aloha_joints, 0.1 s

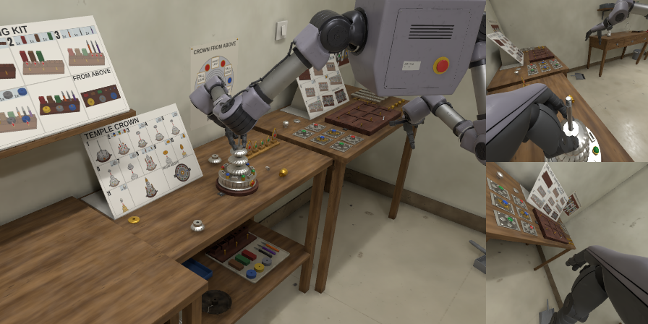R joints -34 8 138 149 63 -155, 308 -283 188, 12 -38 -92, 92 -30 25, 96, tips 15 -12 123, 26 105 124, 5 106 125, -16 106 122, -40 102 103. L joints 2 43 90 85 -94 -44, 345 387 167, -45 -21 -87, -53 85 7, 15, tips 14 -22 125, 21 -58 127, 5 -45 62, -12 -43 56, -28 -41 50. Torso joints 660. Base. Camera -1170 741 888, 87 -21 -45, -21 -98 5
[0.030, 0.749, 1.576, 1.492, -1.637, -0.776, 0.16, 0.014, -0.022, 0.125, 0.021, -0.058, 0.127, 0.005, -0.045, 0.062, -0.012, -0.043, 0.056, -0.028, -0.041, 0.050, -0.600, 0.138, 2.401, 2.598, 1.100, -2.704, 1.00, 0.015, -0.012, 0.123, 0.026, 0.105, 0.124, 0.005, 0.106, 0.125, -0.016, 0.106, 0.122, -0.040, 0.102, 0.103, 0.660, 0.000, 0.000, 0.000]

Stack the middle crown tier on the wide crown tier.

[0.031, 0.754, 1.580, 1.495, -1.637, -0.771, 0.16, 0.014, -0.021, 0.124, 0.021, -0.058, 0.126, 0.005, -0.045, 0.062, -0.012, -0.043, 0.056, -0.027, -0.040, 0.051, -0.600, 0.138, 2.402, 2.598, 1.101, -2.705, 1.00, 0.015, -0.012, 0.123, 0.026, 0.105, 0.124, 0.005, 0.106, 0.125, -0.016, 0.106, 0.122, -0.040, 0.102, 0.103, 0.660, 0.000, 0.000, 0.000]
